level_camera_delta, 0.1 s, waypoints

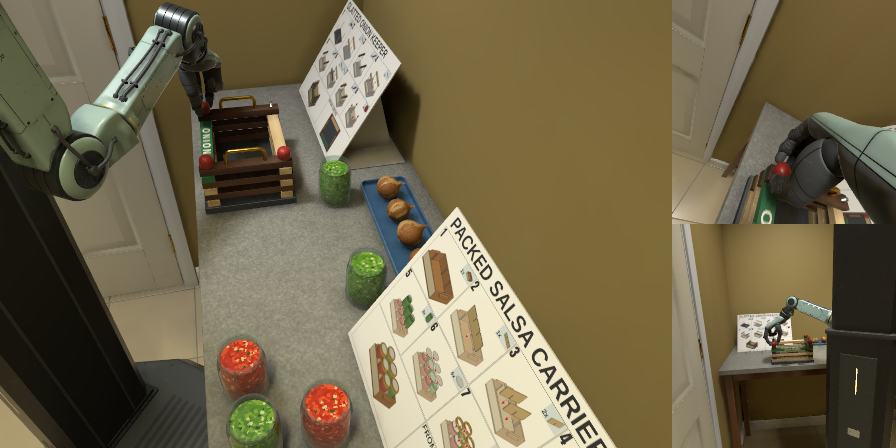R -303 575 1022, 0 100 0, -1 0 100, 19, tips 23 38 148, 30 75 148, 7 76 148, -13 48 76. Base. Camera 711, 1 68 73, 100 -2 0

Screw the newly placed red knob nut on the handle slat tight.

R501499502500482500509t496493501i500505502m501504502r500500504 B501500500
